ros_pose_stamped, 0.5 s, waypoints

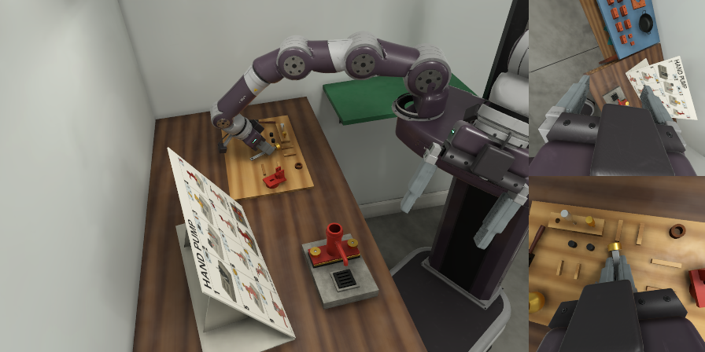R 298 -548 30, -58 12 -80, 18 98 1, 11. L 518 140 402, 51 -5 -86, 42 -86 29, 94. Base. Camera 909 292 815, -43 -62 -66, -78 63 -8
right_pose: {position: {x: 0.2983, y: -0.5481, z: 0.0297}, orientation: {x: -0.085, y: -0.946, z: -0.034, w: 0.311}}
right_gripper: {position: 0.0111}
left_pose: {position: {x: 0.5177, y: 0.1405, z: 0.4025}, orientation: {x: 0.932, y: 0.248, z: 0.246, w: 0.093}}
left_gripper: {position: 0.0940}
base: {forward: 0.0000, left: 0.0000, turn_left: 0.000}

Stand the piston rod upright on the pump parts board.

right_pose: {position: {x: 0.3023, y: -0.5477, z: 0.0555}, orientation: {x: -0.169, y: -0.945, z: 0.026, w: 0.280}}
right_gripper: {position: 0.0000}
left_pose: {position: {x: 0.5180, y: 0.1408, z: 0.4023}, orientation: {x: 0.934, y: 0.244, z: 0.242, w: 0.092}}
base: {forward: 0.0002, left: -0.0002, turn_left: 0.000}
